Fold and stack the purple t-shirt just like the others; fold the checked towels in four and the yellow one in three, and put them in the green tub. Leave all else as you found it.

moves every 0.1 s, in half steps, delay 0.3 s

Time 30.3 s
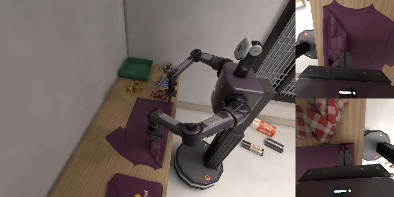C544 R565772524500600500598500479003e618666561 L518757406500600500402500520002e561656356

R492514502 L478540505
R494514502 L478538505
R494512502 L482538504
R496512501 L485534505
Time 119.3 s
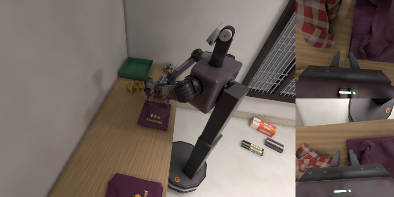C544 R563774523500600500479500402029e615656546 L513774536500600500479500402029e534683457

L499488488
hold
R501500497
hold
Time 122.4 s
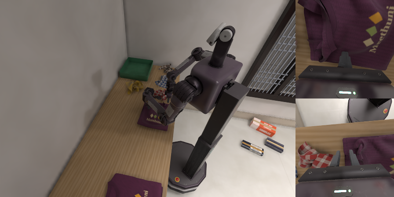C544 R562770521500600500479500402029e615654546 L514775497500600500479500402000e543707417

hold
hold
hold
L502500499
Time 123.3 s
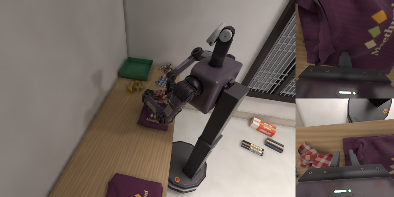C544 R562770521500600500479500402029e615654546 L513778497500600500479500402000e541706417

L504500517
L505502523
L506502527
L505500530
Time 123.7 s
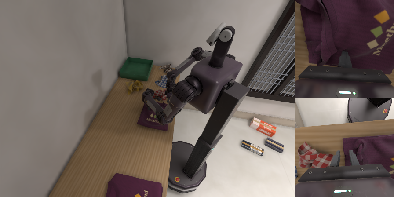C544 R562770521500600500479500402029e615654546 L514778500500600500480500402000e540706419

L505500530
L504500528
L504500528
L503500529
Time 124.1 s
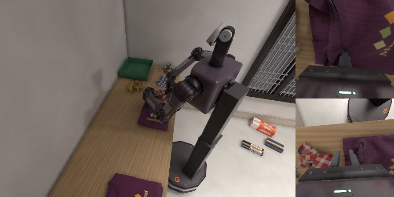C544 R562770521500600500480500402029e615654546 L515778506500600500480500402000e538704425

L503502529
L503502529
L503500529
L502500528
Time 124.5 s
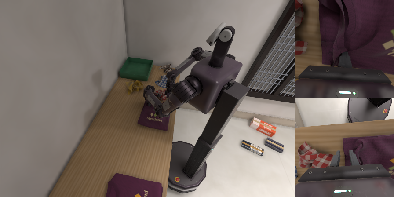C544 R562770521500600500480500402029e615654546 L515779513500600500480500402000e536701431

L502502528
L502502528
L502500528
L505500530
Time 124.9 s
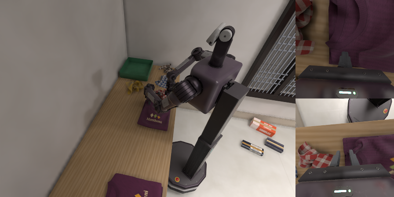C544 R562770521500600500480500402029e615654546 L516780520500600500479500402000e535697439

L505500530
L508500533
L506500534
L505498526
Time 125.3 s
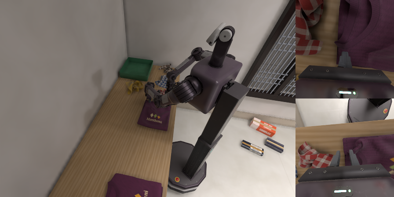C544 R562770521500600500479500402029e615654546 L516781528500600500480500402000e535692447

L503496512
L501484504
L496468498
L494460494e489504491
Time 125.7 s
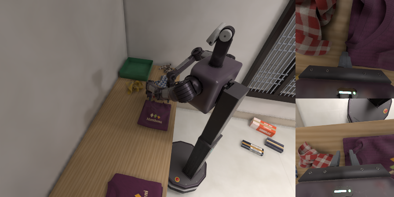C544 R562770521500600500480500402029e615654546 L517781534500600500479500402000e536684456

L494456494
L496462498
L498476497
L501486497
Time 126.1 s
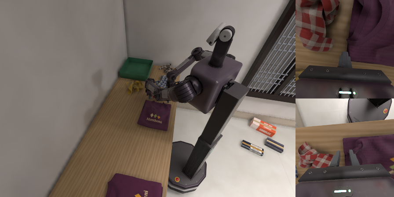C544 R562770521500600500479500402029e615654546 L516773535500600500479500402000e534687453

hold
L501498494
hold
R501498497500500500496 L499498496500500500510
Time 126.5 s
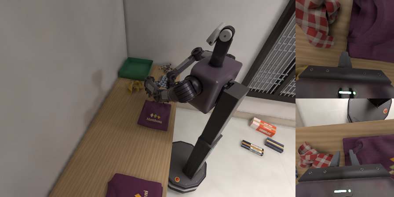C544 R562770521500600500480500402029e615654546 L515770534500600500479500402000e534687452

R499498491 L500496493500500500507
R499496481500500500485 L498496487500500500517
R497496463 L495494477
R493496450501500502471 L491492468500500500534
R493496440 L488494464
R493498435 L488496464502500499534
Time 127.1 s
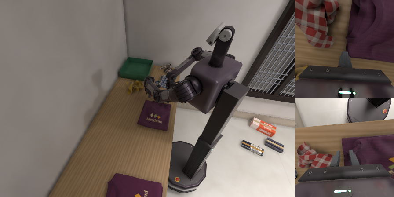C544 R562770518500600500479500402028e614655546 L515770533500600500479500402003e534689450

R493506435e465516476 L491496468
R493514440 L493498471500500500514
R496522457 L494498480
R498526475 L497498488
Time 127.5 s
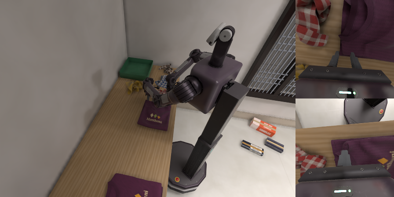C544 R560770505499600500479500402000e608658542 L512769526500600500480500402049e534695442

R499528488 L502498492
R501526494500500500500 L501498494500500500503
R503520498
R502514499
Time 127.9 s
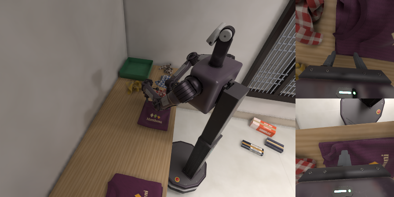C544 R559775497500600500479500402000e605663537 L511769522500600500480500402058e534696440

hold
R501500497
hold
hold
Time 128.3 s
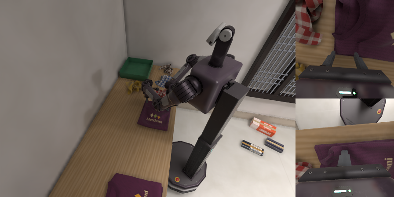C544 R559779497500600500479500402000e604665536 L511769522500600500480500402061e534696440

hold
hold
hold
R503500501 L503498501
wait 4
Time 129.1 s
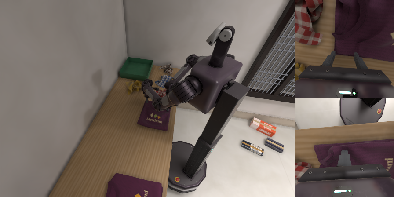C544 R559779497500600500479500402000e605665536 L511769522500600500480500402061e534696440

R501498502
R502498506
R503500512
R507500517
R508500523
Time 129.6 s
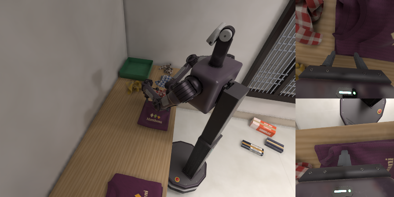C544 R559779497500600500479500402000e605665537 L511769522500600500480500402061e534696440

R508500526e507490510
R508502526e503490508
R509502528
R510502527
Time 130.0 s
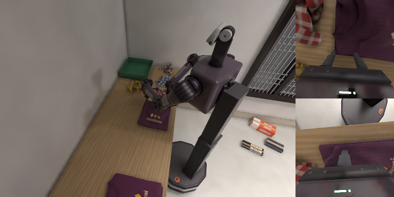C544 R561780502500600500479500402000e607664539 L511769522500600500480500402061e534696440

R510502527
R512502528
R510500529
R511500531
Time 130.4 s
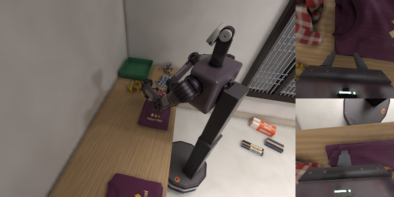C544 R562780509500600500479500402000e610662541 L511769522500600500480500402061e534696440

R512502533
R511502531
R510500527
R508498519
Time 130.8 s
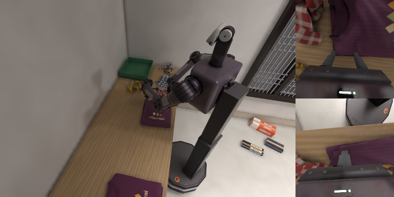C544 R565781516500600500479500402000e613661543 L511769522500600500480500402061e534696440

R504492514
R502476506e497480507
R497462499500500500531e498474508
R493460490
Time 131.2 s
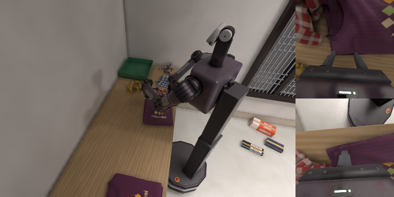C544 R566780521500600500479500402000e616660545 L511769522500600500480500402061e534696440

R491466479500500500540
R491472468500500500540
R488478464502500499540
R490486471502500499529
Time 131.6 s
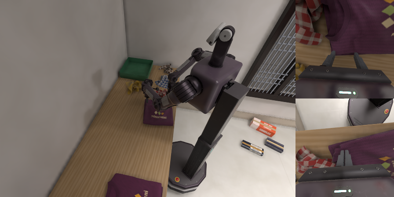C544 R565773519499600500479500402017e616655546 L511769522500600500480500402061e534696440

R494492480
R499496491
hold
R502498499
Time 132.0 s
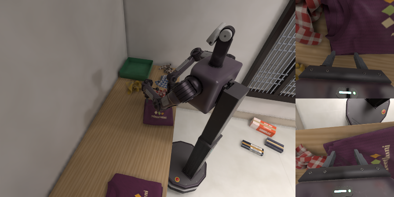C544 R563769513500600500479500402060e613655545 L511769522500600500480500402061e534696440

hold
hold
R501500502500498500500 L502500499
R501502509500496500503 L504504502500496500503
R503506519500494500500 L508506504500492500500
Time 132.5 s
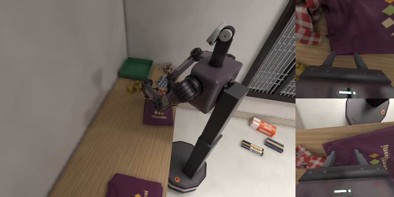C544 R563769513500600500479500402060e613655545 L511769522500600500480500402061e534696440

R503510527500492500505 L510510508500490500505
R503516529500488500500 L511514509500488500500
R504518528500486500500 L511516509500486500500
R504518517500488500500 L506518506500488500500
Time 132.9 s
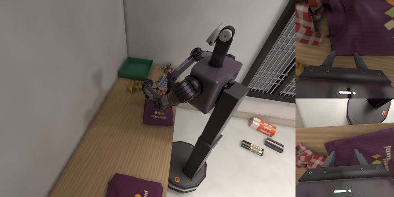C544 R563771517500600500484500401066e614655546 L512771524500600500485500401064e534695441

R501520504500492500500e488506493 L503518501
R500522500e487510492 L502520496500498500500
R499520498e493512493 L501520494
R502518496e496512493 L501518497
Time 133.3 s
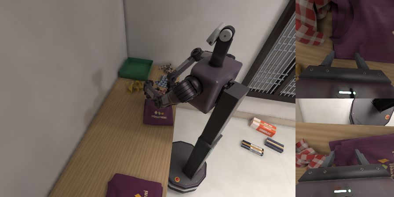C544 R564775522500600500493500400065e613656545 L514775526500600500492500400066e535694444

R502516496e496510493 L502514499
R500510500 L502508499
R500504500 L501504497
R501502497
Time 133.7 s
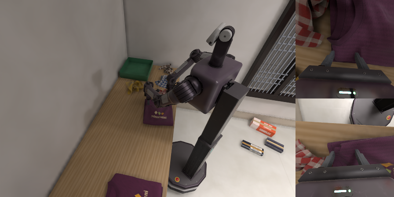C544 R563780521500600500493500400065e612658544 L514780526500600499493499400066e534693445

hold
hold
hold
hold
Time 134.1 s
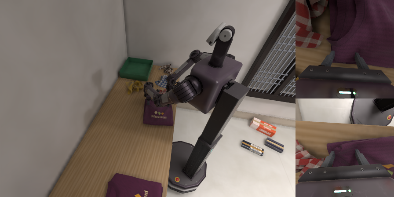C544 R563781521500600500493500400065e612659543 L514780526500600499493499400066e534692446

hold
L501498494
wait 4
L501500497
R502502499 L501502497
R502506499
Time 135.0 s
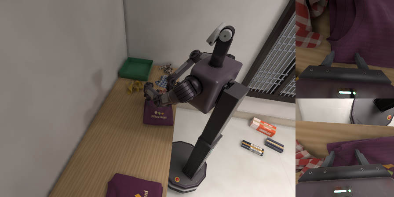C544 R563781522500600500493500400065e612659543 L514781525500600499493499400065e534693445

R501506497 L501500497
R501506497 L501502497
L502502496
L502502496
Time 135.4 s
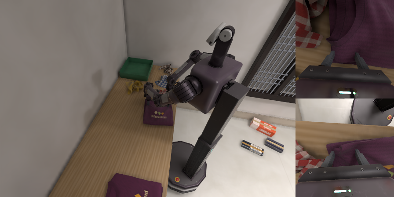C544 R563782522500600500493500400065e612659543 L514781526500600500493500400065e534692446

L501504497
R501504497501500502495 L499506496502500499495
R501504494 L500504493
R500502493500500500490 L501504490500500500490
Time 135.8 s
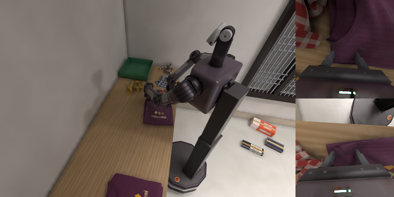C544 R563782522500600500493500400065e612660543 L514782526500600499493499400065e534692446

R499504491 L499504488
R500504493502500499492 L501504490500500500492
R499502491 L499506488
R500504493500500500493 L501504490501500502494
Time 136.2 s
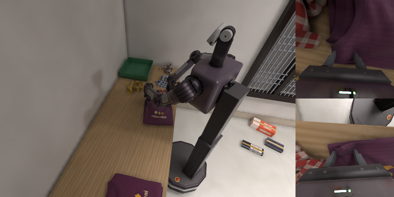C544 R563782521500600500493500400056e612660543 L513782525500600500493500400056e534693445

R501504490 L501504487
R502504492500500500493 L501504490502498499493
R501506490 L499506488
R502506492502500499492 L501506487500500500493
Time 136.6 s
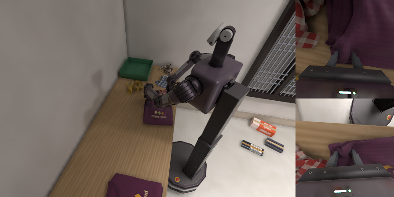C544 R563782519500600500493500400043e611660543 L513782523499600500493500400043e534694443

R502504489 L501504487
R503506491500500500492 L501506490500500500493
R503506491 L499506488
R503506491499500498492 L501504487499500498492
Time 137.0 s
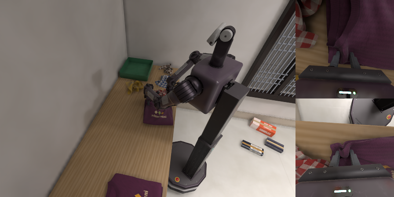C544 R563782518500600500493500400031e611661542 L513782522500600500493500400031e534695442

R504506488 L501506487
R504506488500500500490 L501506487500500500493
R504506488 L500506486
R505506489499500498492 L500506486500500500493
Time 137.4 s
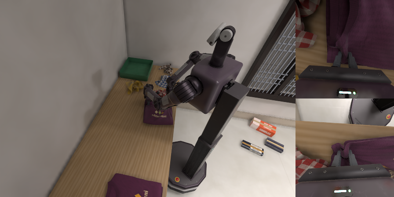C544 R563782517500600500493500400022e611661542 L513782521500600500493500400020e534696441

R506506487 L500506486
R506506487499500498493 L500506486497500499495
R506506487499498498493 L500506486497500499495
R505506489499498498494 L500506486
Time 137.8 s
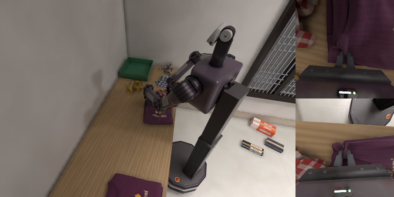C544 R562782516499600500493500400014e611661542 L513782520500600501493501400010e535697438

R505506489499500498494
R504506492499500498494
hold
hold
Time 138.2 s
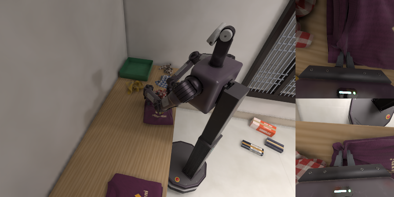C544 R562782515499600501493501400012e610661542 L513782519500600501493501400008e535698437

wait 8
L500498493498500501510
L499490496498500501521
L500486500
L502482506496500501536
L503482512
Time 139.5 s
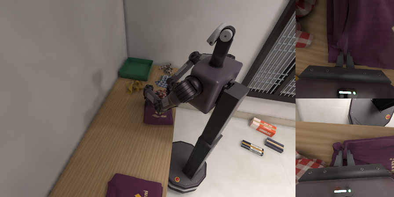C544 R562782515499600500493500400012e610661542 L513782518500600500493500400008e535698437

L502482518496500501522
L501488516494500502500
L502492518494500502509
L503498515494500502500
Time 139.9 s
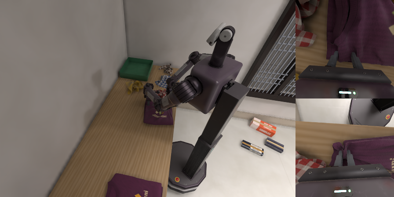C544 R562782515499600501493500400012e610661542 L513778520500600498493498400050e535696441

L503500515494500502500
L500506507
L501510502
L501512497
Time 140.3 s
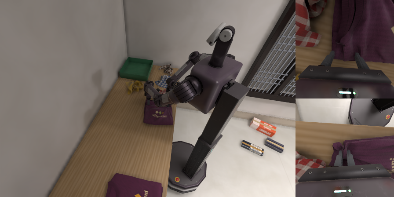C544 R562782515499600500493500400012e610661542 L514777525498600492493492401066e534690449

L501510497
L502506496
L502504496
hold
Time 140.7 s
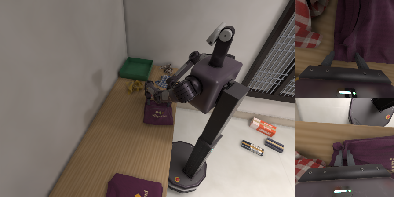C544 R562782515499600500493500400012e610661542 L513780526498600491493491401066e534688452

hold
hold
hold
hold
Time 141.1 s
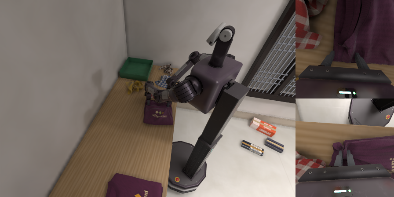C544 R562782515499600500493500400012e610661542 L514781526498600491493491401066e534688452

hold
L501494494
L501490494500500500495
L500490493
L501494490500500500490
L501498490
L501500490
L500502493500500500497
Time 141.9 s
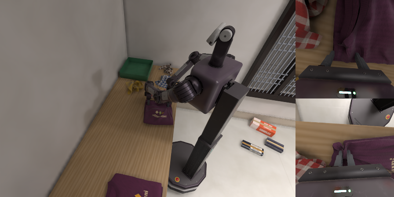C544 R562782515499600500493500400012e610661542 L513780525498600491493491401065e534689450

L499506496
hold
hold
L502498496
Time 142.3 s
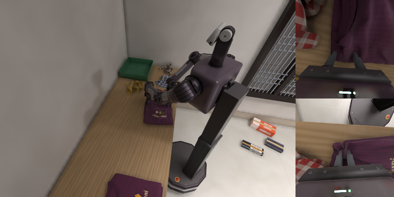C544 R562782515499600500493500400012e610661542 L513781524498600491493491401053e534690450

hold
L502500496500500500503
hold
L501500497
L501502497
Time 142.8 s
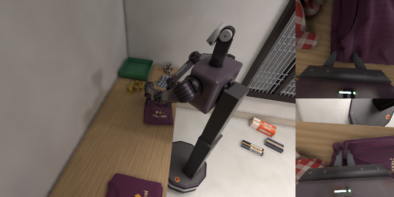C544 R562782515499600500493500400012e610661542 L513781524498600491493491401053e534690450

L501504497503500501497
L501504494
L501506494500500500500
L501504494500500500509
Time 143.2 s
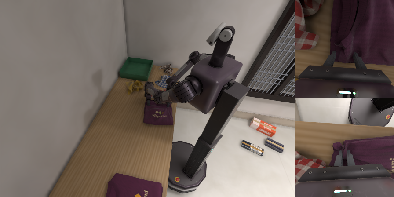C544 R562782515499600500493500400012e610661542 L513782524498600491493491401056e534690450

L501504494
L501506494499498498497
L502504492
L501504490498500501490
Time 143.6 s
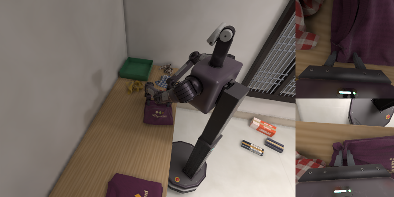C544 R562782515499600501493500400012e610661542 L513782524498600492493492401053e534690450

L499506488
L501504487500500500493
L501504487
L501504490500500500494
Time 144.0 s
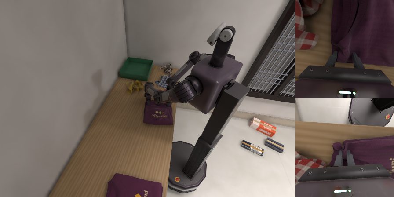C544 R562782515499600501493500400012e610661542 L513782524498600492493492401046e534690450

L501504487
L501504487500500500493
L501506487
L501506487499500498493
